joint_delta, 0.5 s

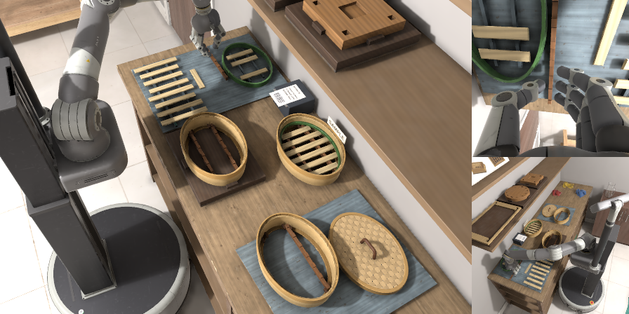R joints -68 68 -57 66 30 79 168, 619 447 891, 10 -1 -100, -99 -6 -10, 19, tips 0 -22 175, 30 20 178, 0 20 178, -30 20 178. Torso joints 752. Base. Camera 148 -1014 2134, 23 57 -79, 93 -37 0

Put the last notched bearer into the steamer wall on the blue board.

R497515485494525501493499t500500500i500500500m500500499r500500500 T501 B500500500
